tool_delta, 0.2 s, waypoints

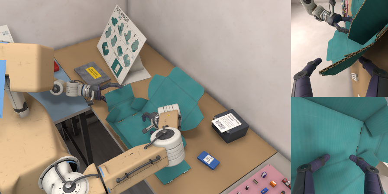R 41 983 851, -32 81 49, -52 -58 63, 51, tips 0 -33 145, 0 34 147. L -95 913 979, 98 -1 -18, 1 100 0, 98, tips 0 59 146, 0 -56 147. Base. Camera 1019, 2 68 73, 100 -3 0

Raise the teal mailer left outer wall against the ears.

R503495507499501500517t500482502i500501500 L510491506509500500495t500495501i500499500 B500500500
